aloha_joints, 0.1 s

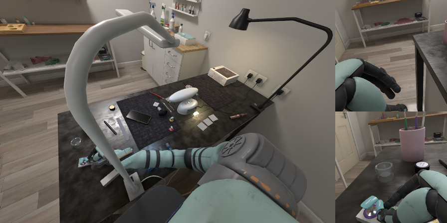R joints 25 16 -46 105 7 -56 114, 466 57 24, 21 76 -61, 97 -26 0, 0, tips 13 32 105, 14 47 106, 5 37 58. L joints 5 23 26 127 86 -103 57, 418 312 117, 10 -56 -82, -99 -17 0, 17, tips 13 -24 104, 20 -54 105, 6 -54 106. Torso joints 208. Base. Head -40 41. Camera 143 -54 579, 46 -49 -74, -64 -76 11
[0.080, 0.404, 0.453, 2.222, 1.497, -1.790, 0.987, 0.21, 0.013, -0.024, 0.104, 0.020, -0.054, 0.105, 0.006, -0.054, 0.106, 0.433, 0.280, -0.807, 1.831, 0.115, -0.982, 1.993, 0.00, 0.013, 0.032, 0.105, 0.014, 0.047, 0.106, 0.005, 0.037, 0.058, 0.208, 0.000, 0.000, 0.000, -0.706, 0.711]

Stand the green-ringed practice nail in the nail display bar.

[0.080, 0.404, 0.453, 2.222, 1.497, -1.790, 0.987, 0.22, 0.013, -0.024, 0.104, 0.020, -0.054, 0.105, 0.006, -0.055, 0.105, 0.424, 0.281, -0.805, 1.822, 0.094, -0.937, 1.998, 0.00, 0.014, 0.037, 0.104, 0.014, 0.043, 0.105, 0.005, 0.037, 0.058, 0.208, 0.000, 0.000, 0.000, -0.703, 0.711]
